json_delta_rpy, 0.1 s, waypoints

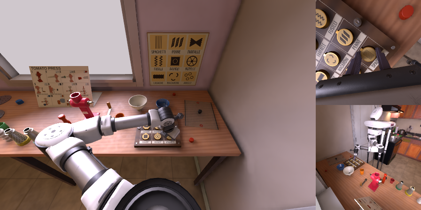R 607 -68 38, 19 -16 -97, -66 -75 0, 38. Base. Head 0 43. Camera 253 0 610, 73 0 -68, 0 -100 0

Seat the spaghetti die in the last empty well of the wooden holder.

{"arm": {"position": {"x": -0.4, "y": 0.1, "z": -0.1}, "rotation": {"roll": -0.2, "pitch": 0.1, "yaw": 0.5}, "grip": 0.43}, "base": {"forward": 0.4, "left": 0.0, "turn_left": 0.0}, "head": {"pan": -0.2, "tilt": -0.1}}
